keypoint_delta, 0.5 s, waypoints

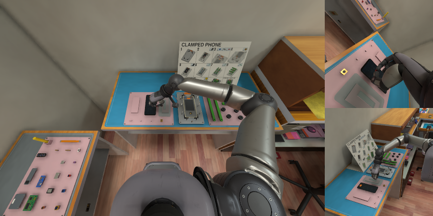R -34 518 323, 2 100 0, -100 2 2, 0, tips 14 28 90, 16 46 92, 5 36 59, -8 34 53. Base. Head 0 59. Camera 603, 0 86 51, 100 0 0

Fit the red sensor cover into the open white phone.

R681502599507498497516499498t500502499i500498499m500500501r500500501 B500500500
